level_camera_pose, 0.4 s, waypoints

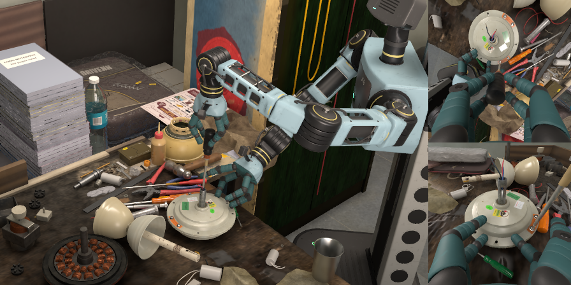R 105 1099 1447, -64 49 -59, -67 0 74, 97, tips 19 -28 131, 19 85 120, -19 28 131, -19 -29 131. L 49 938 1485, -1 100 -1, -96 0 29, 14, tips 19 15 131, 19 -16 131, -19 -15 131, -19 15 131. Camera 1172, 4 54 84, 100 -7 0
R526775612436549441433500574097t500500500i500500500m500500500r500500500 L512734621499600499404500529014t500500500i500500500m500500500r500500500

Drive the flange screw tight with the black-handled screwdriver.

R526776612436550442433500574098m500499500r500498501 L512734621500600500403500526013i500502500m500501500
